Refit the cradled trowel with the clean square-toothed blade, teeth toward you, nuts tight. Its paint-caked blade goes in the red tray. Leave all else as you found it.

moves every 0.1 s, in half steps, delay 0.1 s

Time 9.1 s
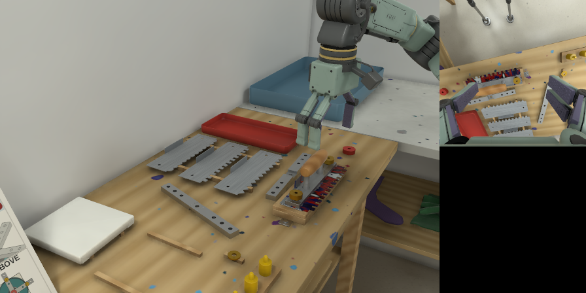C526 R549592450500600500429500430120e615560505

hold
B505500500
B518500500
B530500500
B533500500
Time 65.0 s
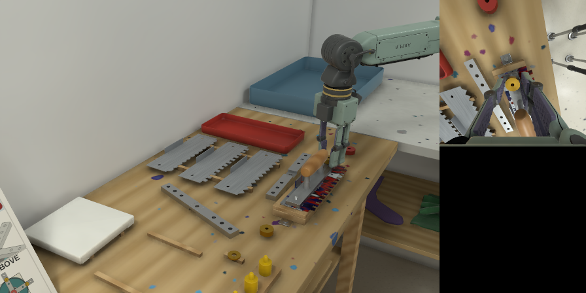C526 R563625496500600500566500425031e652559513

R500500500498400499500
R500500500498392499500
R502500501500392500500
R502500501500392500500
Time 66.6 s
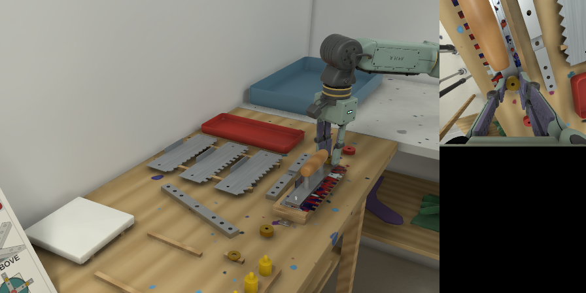C526 R563625497500600500432500573025e649578520

R500500500500388500500e500498500
R500500500500390500500e499504502
R500500500500390500500e501494498
R500500500500390500500
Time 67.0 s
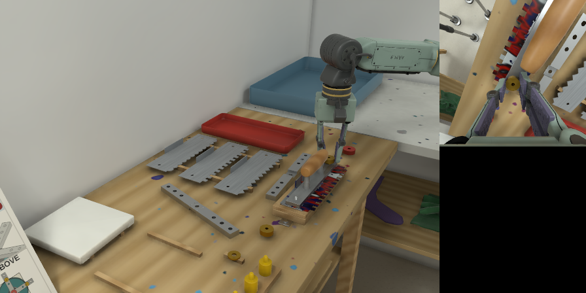C526 R563624497500600500400500498025e649578520

R500500500500390500500e503498500
R501500498500390500500e503498500
R501500498500388500500e499508502
R501500498500390500500e501498498
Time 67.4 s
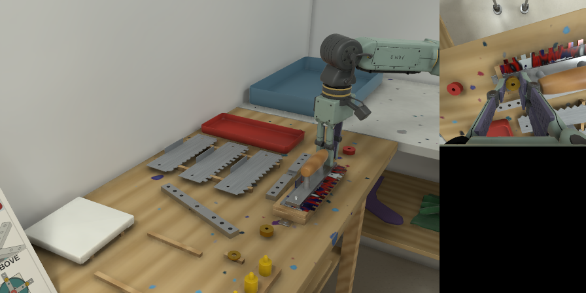C526 R563624497500600500434500425025e649577520

R501500498500398500500
R503500500500436500500
hold
hold
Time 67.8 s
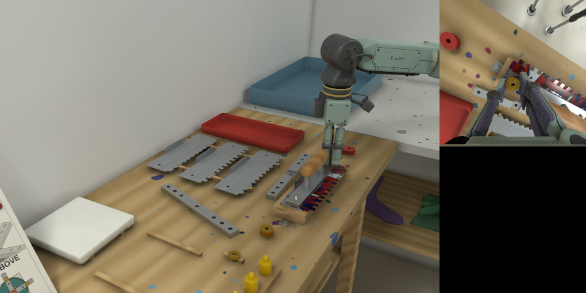C526 R563624497499600500497500400025e649579520

hold
R503500500498522499510
R503500500498548499507
R503500500500578500500
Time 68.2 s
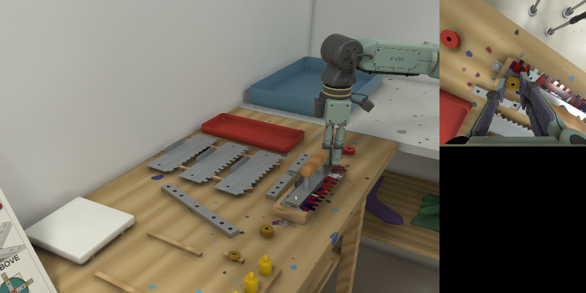C526 R563624497500600500493500400025e649579520

R500500500500602500500e510456487
R499500502500608500500
R499500502500610500500
R500500500500610500500
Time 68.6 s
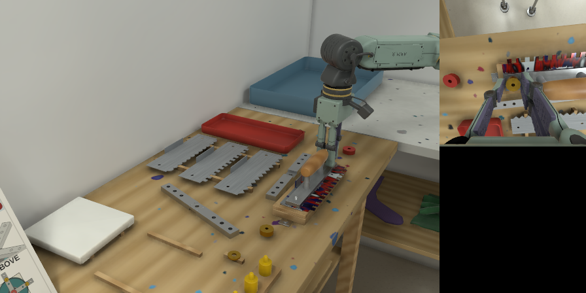C526 R563625497500600500431500428032e651571518

R500498500500610500500e504474491
R500498500499610502500e504490495
R500500500499612502500e503502500
R500500500500610500500e500500500
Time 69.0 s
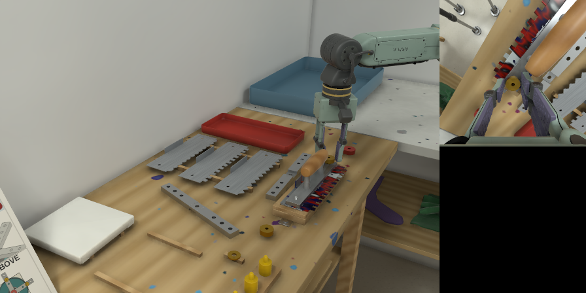C526 R563624497500600500400500503032e651565515

R500500500500610500500e499504502
R500500500500610500500e500498500
R500500500500608500500e500500500
R500500500500610500500e501498498
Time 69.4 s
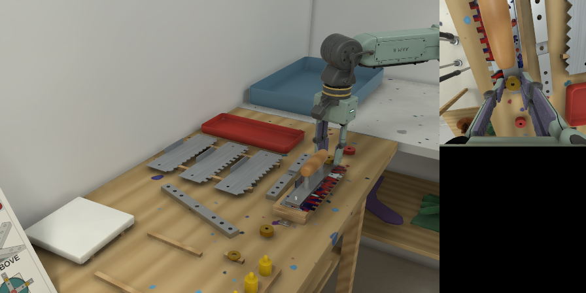C526 R563624497500600500435500576032e651565516

R500500500500610500500e502504501
R500500500500612500500e500500500
R500500500500610500500e500500500
R500500500500612500500e501498498
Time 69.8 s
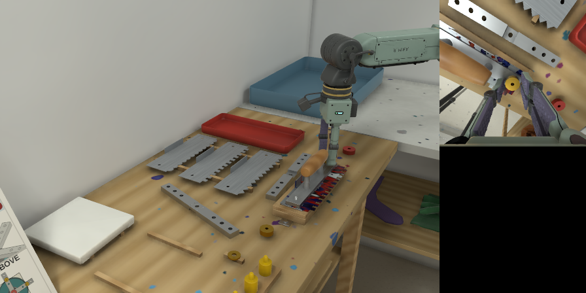C526 R563624497500600500511500599032e651565516

R500500500500612500500e500502500
R500500500500612500500e500498500
R500500500500610500500e499502502
R500500500500610500500e500500500
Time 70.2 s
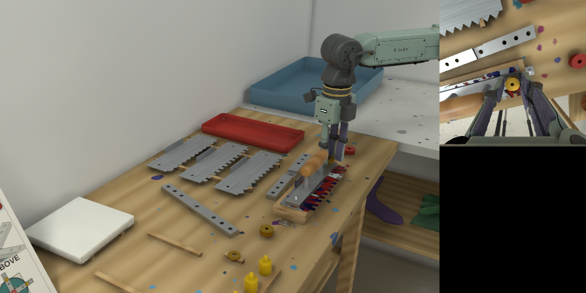C526 R563624497500600500581500558032e651565515

R500500500500608500500e500502500
R500500500500610500500e501496498
R500500500500610500500e500500500
R500500500500608500500e500498500
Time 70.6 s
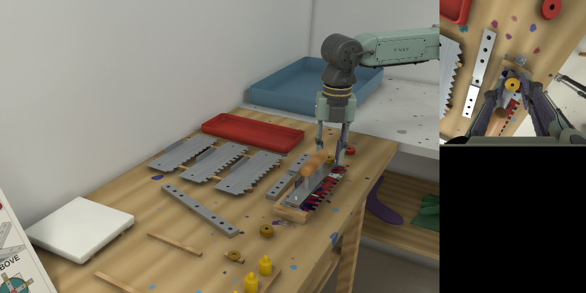C526 R563624497500600500598500478032e652565515

R500500500500602500500
R500500500500562500500
R500500500500522500500
hold
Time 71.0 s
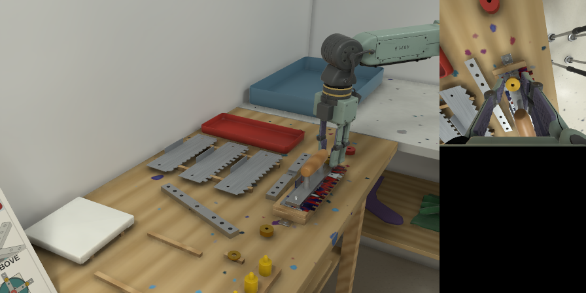C526 R563624497500600500562500422032e652562514

R500500500500500500500
hold
R500500500500496500468
R500500500500478500500
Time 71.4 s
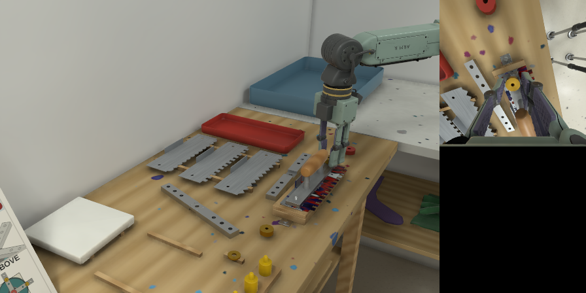C526 R563624497500600500561500421032e652561514

R500500500500454500500e497526510
R500500500500424500500
R500500500500402500500
R500500500500392500500
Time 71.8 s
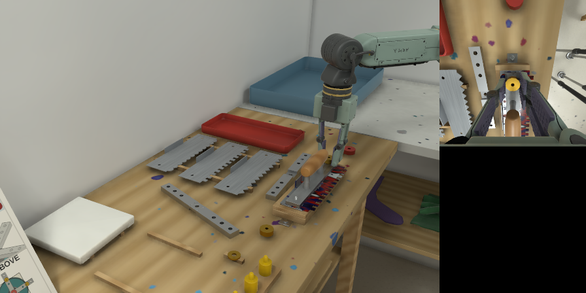C526 R563624497500600500589500454025e651566516

R500500500500390500500e491548516
R500500500500390500500
R501500498500390500500
R501500498500390500500e499506502
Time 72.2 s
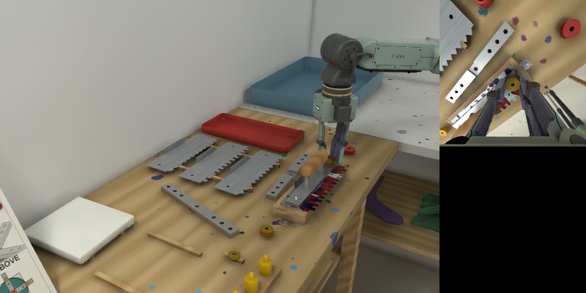C526 R563624497500600500594500535025e650576519

R501500498500392500500
R501500498500388500500e501494498
R503500500500388500500e501496498
R503500500500390500500e500492497
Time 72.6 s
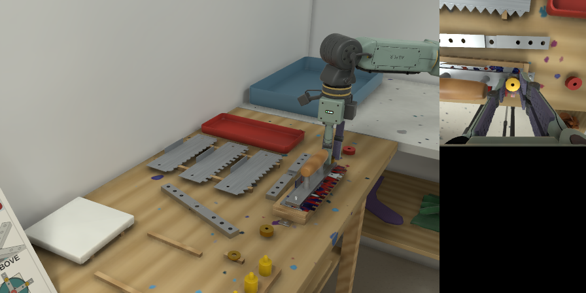C526 R563624497500600500537500593025e649578520

R503500500500390500500e501496498
R503500500500388500500e497504500
R502500501500388500500e503498500
R502500501500388500500
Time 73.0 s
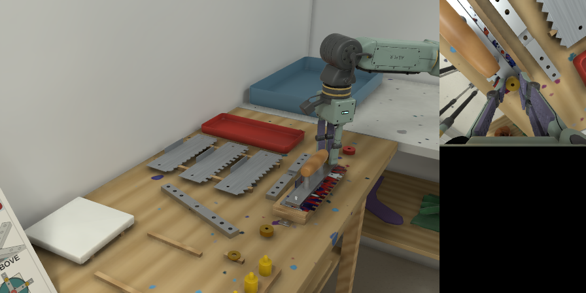C526 R563624496500600500456500590025e649578520

R502500501500390500500e501494498
R502500501500390500500e501494498
R502500501500388500500e504494498
R502500501500388500500e501498498
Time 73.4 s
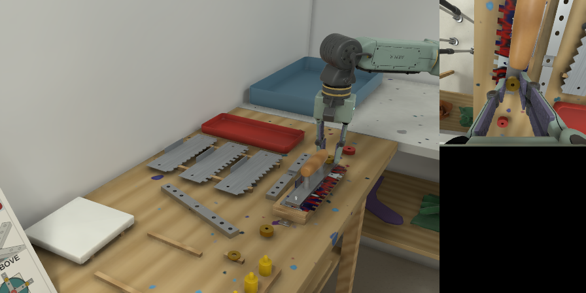C526 R563624496500600500404500529025e649577520

R502500501502388501500e500504500
R502500501500390500500e503498500
R502500501500390500500e497504500
R502500501500388500500e504494498
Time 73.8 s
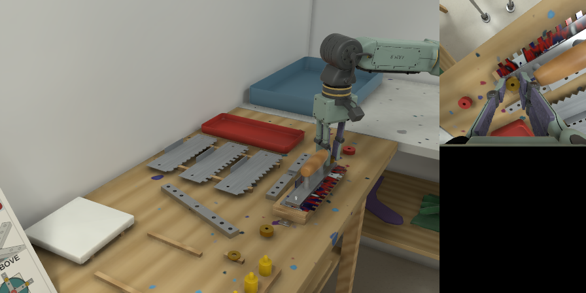C526 R563624496500600500414500448025e649577520

R502500501500388500500e501496498
R502500501500390500500
R500500500500400500500
R500500500500436500500
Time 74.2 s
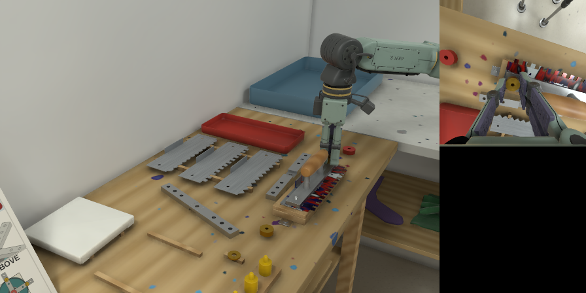C526 R563624496500600500480500402025e649579520

hold
hold
R500500500500500500500
R500500500500504500510
R500500500500522500507
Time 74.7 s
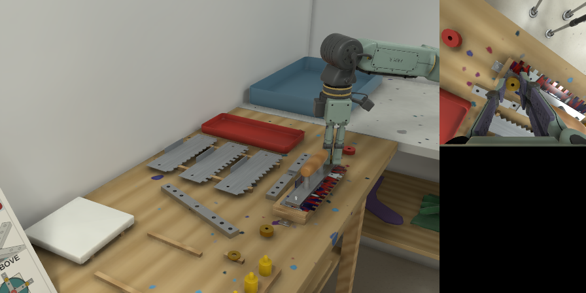C526 R563624496500600500499500400025e648582521

R500500500500546500500
R500500500500574500500
R500500500500598500500
R500500500500608500500
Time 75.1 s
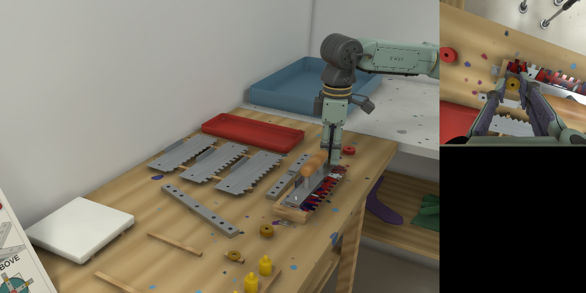C526 R563624496500600500466500406027e649579520

R500500500500610500500e511454486
R500500500500612500500
R500500500500610500500
R500500500500610500500
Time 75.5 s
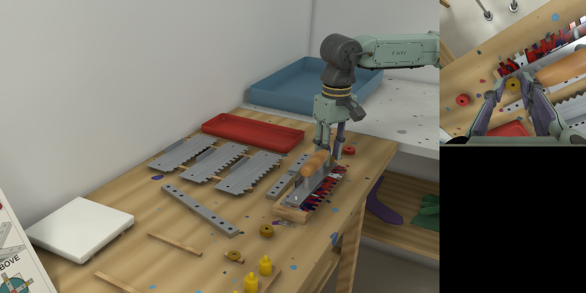C526 R563624496501600500408501461032e650569517

R500500500500612500500e504486495
R500498500502610501500e503500500
R500500500502608501500e503506502
R500500500500608500500e504500501
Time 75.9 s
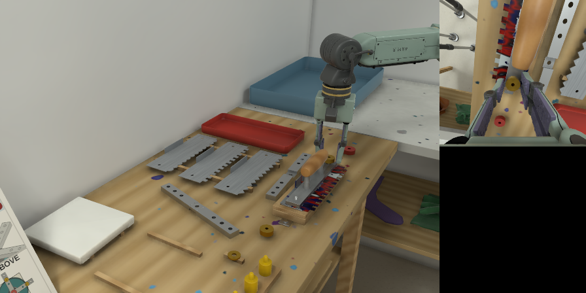C526 R563624496500600500409500542032e651565515

R500500500499608502500e502504501
R500500500500612500500e501496498
R500500500500610500500e500502500
R500500500500610500500e503500500
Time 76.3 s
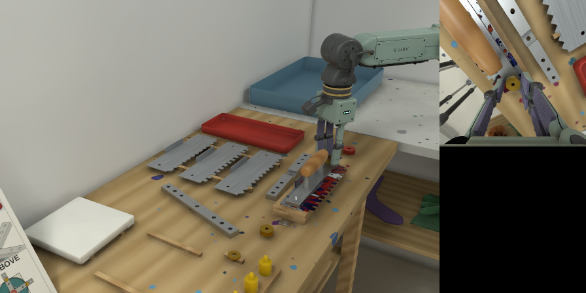C526 R563624496500600500470500595032e651565515

R500500500500610500500e502502501
R500500500500610500500e501496498
R500500500500612500500e500502500
R500500500500610500500e501496498
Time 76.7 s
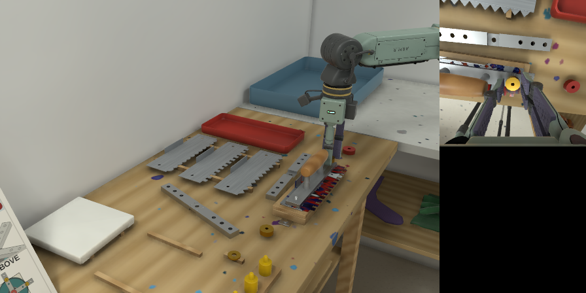C526 R563624496500600500550500587032e651565515

R500500500500610500500e499502502
R500500500500608500500e500498500
R500500500500610500500e502504501
R500500500500610500500e501498498
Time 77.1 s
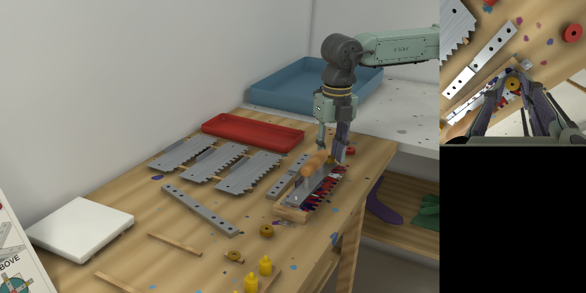C526 R563624496500600500598500521032e652565515

R500500500500610500500e500502500
R500500500500610500500
R500500500500604500500e502468487
R500500500500564500500
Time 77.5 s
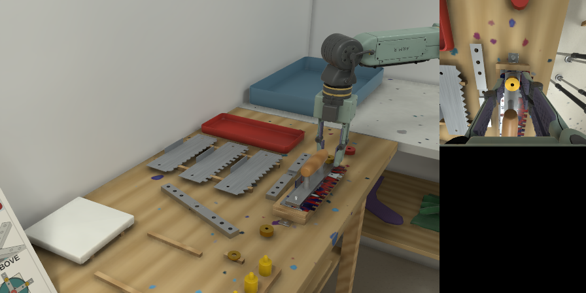C526 R563624496500600500582500442032e652563515

R500500500500524500500
hold
hold
R500500500500476500468
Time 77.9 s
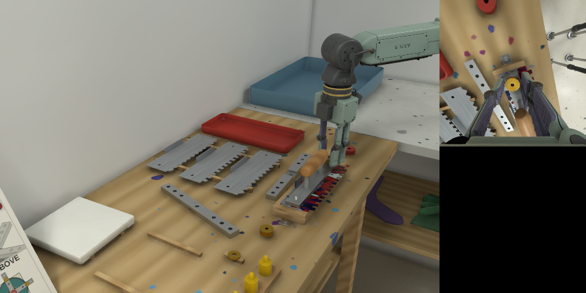C526 R563624496500600500562500421032e652560513

R499500502500452500500
R499500502500424500500
R500500500500402500500e496548519
R501500498500392500500
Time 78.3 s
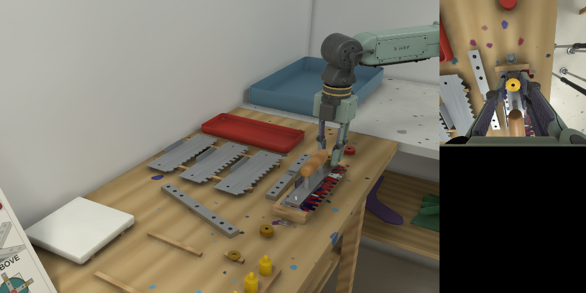C526 R563624497500600500584500446026e652564515

R501500498500388500500
R501500498500390500500
R501500498500390500500
R503500500500390500500e495524506
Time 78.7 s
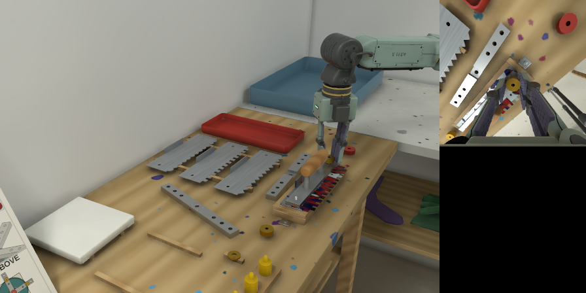C526 R563624497499600500597501526025e650574519

R503500500501392498500e499504502
R503500500501392498500e499504502
R503500500500388500500e501496498
R503500500500388500500
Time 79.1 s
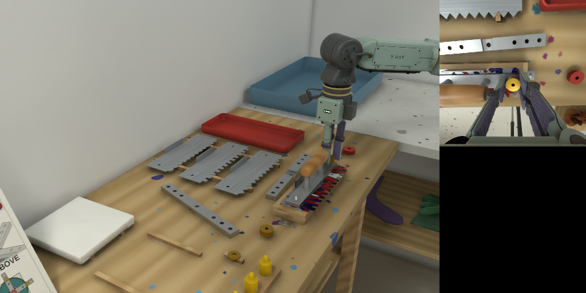C526 R563624496500600500547500588025e649577520

R503500502501390498500e501494498
R503500502501392498500
R502500501501392498500e500496500
R502500501501390498500e501490498
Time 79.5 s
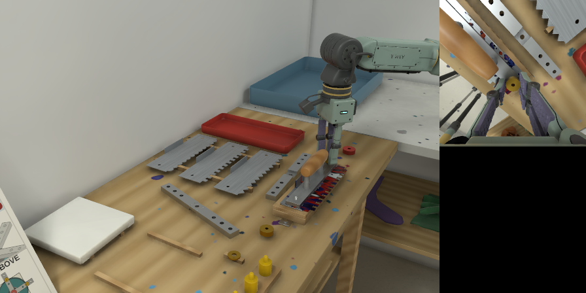C526 R563624496500600500465500594025e649578520

R502500501500390500500e500500500
R500500503500388500500e501496498
R500500503500392500500
R500500503502390501500e501498498
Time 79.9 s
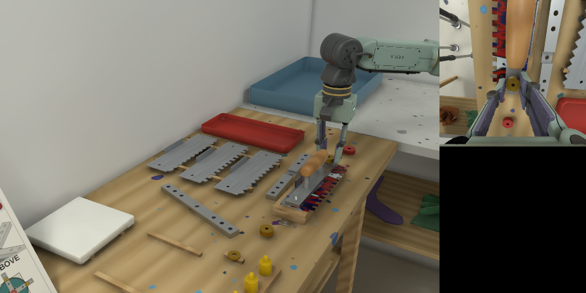C526 R563624496500600500408500538025e649577520

R500500503502388501500e501496498
R500500503500390500500e501494498
R499500502500390500500e498496499
R500500500502388501500e497504500
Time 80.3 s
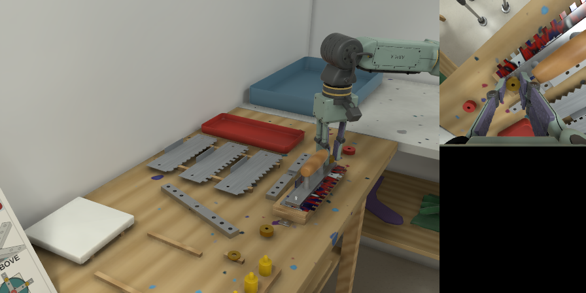C526 R563624496500600500409500458025e649577520

R500500500502390501500e501496498
R500500500500388500500
R500500500500400500500
R500500500500436500500
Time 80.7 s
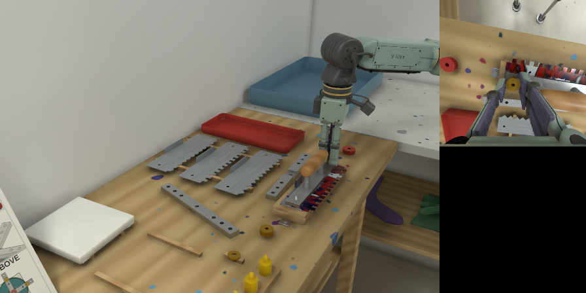C526 R563624497500600500471500404025e649578520

R500500500500478500500
hold
hold
R500500500500522500510
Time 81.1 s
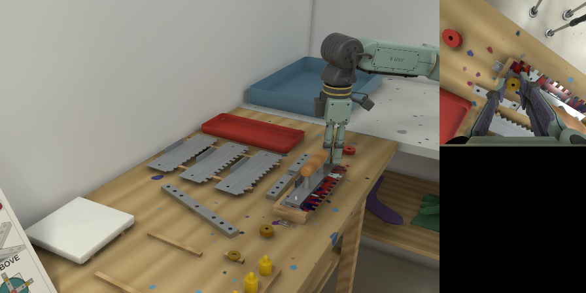C526 R563624497500600500499500400025e648581521

R500500500500548500507e505474494
R500500500500576500500
R501500498500600500500
R500500500500608500500
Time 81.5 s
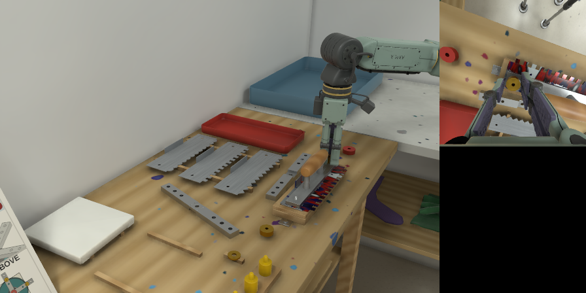C526 R563624497500600500466500406032e649577519

R500500500500608500500
R500500500500612500500
R500500500500610500500
R500498500499612502500e504480491
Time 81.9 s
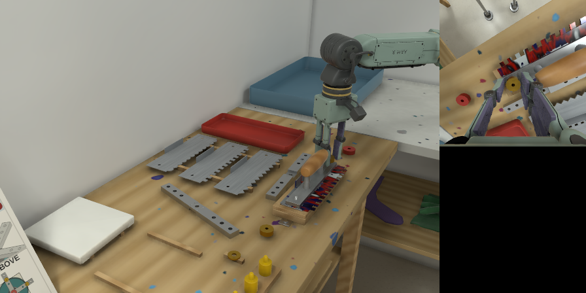C526 R563624497501600501408501460032e651568517

R500500500499610502500e505488494
R500500500500608500500e502504501
R500500500500610500500e500500500
R500500500500610500500e499504502
